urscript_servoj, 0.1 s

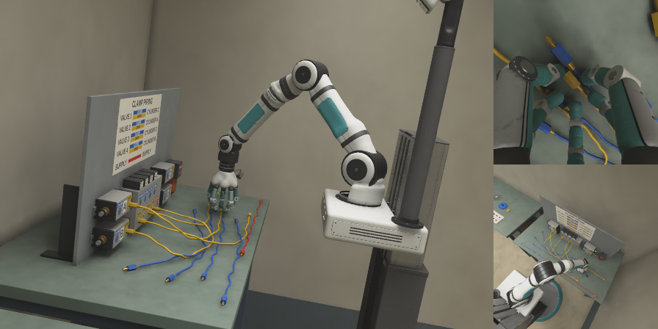R joints 29 37 104 -3 37 -123, 528 -263 26, 1 -4 -100, -13 99 -4, 39, tips 0 -34 146, 23 -8 147, 14 20 147, -14 20 147, -23 -8 146. Torso joints 702. Base. Camera 285 1620 565, 9 -98 -19, -98 -12 15
servoj([0.4986, 0.6471, 1.8132, -0.0537, 0.6525, -2.1535])
rq_move(192)
set_thumb([0.000, -0.034, 0.146])
set_index([0.023, -0.008, 0.147])
set_middle([0.014, 0.020, 0.147])
set_ring([-0.014, 0.020, 0.147])
set_little([-0.023, -0.008, 0.146])
set_torso([0.702])
set_base([0.000, 0.000, 0.0000])

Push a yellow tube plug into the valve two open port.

servoj([0.4999, 0.6589, 1.8117, -0.0550, 0.6417, -2.1546])
set_index([0.024, -0.008, 0.147])
set_ring([-0.015, 0.021, 0.146])
set_little([-0.024, -0.008, 0.146])
set_base([0.000, 0.000, -0.0001])
